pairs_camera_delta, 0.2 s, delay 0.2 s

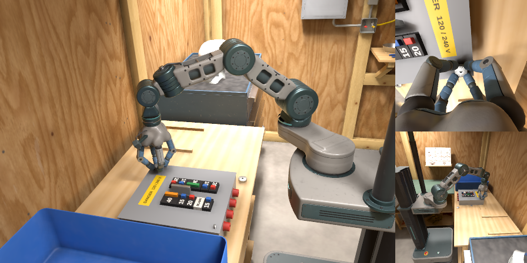R -135 112 1108, 6 88 48, -37 -42 83, 24, tips 0 -22 157, 21 0 157, 0 21 157, -22 0 157. Base. Camera 704, -6 -88 -47

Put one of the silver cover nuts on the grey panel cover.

position x=+0 y=+0 z=+0 rotation rx=+3.1 ry=+48.3 rz=+26.3 grip=-15 thumb thumb_x=+0 thumb_y=+6 thumb_z=-3 index index_x=-13 index_y=-1 index_z=-6 middle middle_x=+0 middle_y=-13 middle_z=-6 ring ring_x=+13 ring_y=-1 ring_z=-6 | base forward=+0 left=+0 turn_left=+0.0
